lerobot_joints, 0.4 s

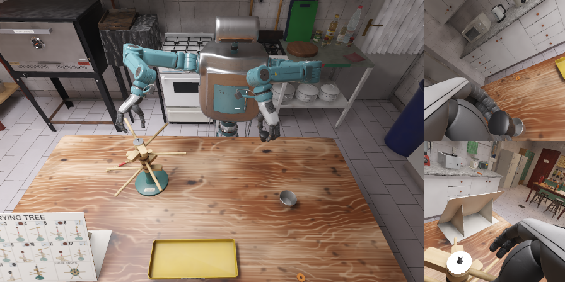R joints 138 63 -117 104 -112 79 -72, 571 -394 340, 36 21 -91, 50 -87 1, 56, tips 16 11 125, 22 82 126, 4 82 125. L joints 124 20 -95 79 76 -102 90, 583 148 371, -1 1 -100, -80 -61 0, 32, tips 15 -22 124, 21 -71 126, 4 -69 126. Torso joints 293. Base. Camera 1215 3 979, -68 -7 -73, -11 99 0
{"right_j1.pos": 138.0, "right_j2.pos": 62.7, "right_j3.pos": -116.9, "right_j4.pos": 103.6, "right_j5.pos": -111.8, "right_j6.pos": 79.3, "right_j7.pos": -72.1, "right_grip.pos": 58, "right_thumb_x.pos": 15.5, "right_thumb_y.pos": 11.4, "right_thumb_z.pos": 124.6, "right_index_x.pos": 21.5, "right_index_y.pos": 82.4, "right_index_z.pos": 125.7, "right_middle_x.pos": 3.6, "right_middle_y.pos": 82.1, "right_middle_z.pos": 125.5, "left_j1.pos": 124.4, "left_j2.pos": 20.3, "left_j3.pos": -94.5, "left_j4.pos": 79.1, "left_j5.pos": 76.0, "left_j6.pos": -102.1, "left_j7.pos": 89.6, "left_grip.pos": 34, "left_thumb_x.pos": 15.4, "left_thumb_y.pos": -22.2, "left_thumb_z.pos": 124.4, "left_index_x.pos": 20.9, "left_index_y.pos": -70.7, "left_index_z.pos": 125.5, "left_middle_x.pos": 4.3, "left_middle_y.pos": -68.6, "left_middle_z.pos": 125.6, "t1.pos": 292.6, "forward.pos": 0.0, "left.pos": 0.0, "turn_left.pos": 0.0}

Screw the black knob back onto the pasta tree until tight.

{"right_j1.pos": 139.5, "right_j2.pos": 64.2, "right_j3.pos": -116.3, "right_j4.pos": 104.5, "right_j5.pos": -111.1, "right_j6.pos": 80.9, "right_j7.pos": -73.6, "right_grip.pos": 59, "right_thumb_x.pos": 15.6, "right_thumb_y.pos": 11.1, "right_thumb_z.pos": 124.6, "right_index_x.pos": 21.5, "right_index_y.pos": 82.2, "right_index_z.pos": 125.7, "right_middle_x.pos": 3.6, "right_middle_y.pos": 82.2, "right_middle_z.pos": 125.4, "left_j1.pos": 124.4, "left_j2.pos": 18.2, "left_j3.pos": -93.8, "left_j4.pos": 76.9, "left_j5.pos": 75.7, "left_j6.pos": -101.5, "left_j7.pos": 88.3, "left_grip.pos": 18, "left_thumb_x.pos": 17.0, "left_thumb_y.pos": -42.2, "left_thumb_z.pos": 119.4, "left_index_x.pos": 20.2, "left_index_y.pos": -55.6, "left_index_z.pos": 120.9, "left_middle_x.pos": 4.6, "left_middle_y.pos": -63.9, "left_middle_z.pos": 124.1, "t1.pos": 292.6, "forward.pos": 0.0, "left.pos": 0.0, "turn_left.pos": 0.0}
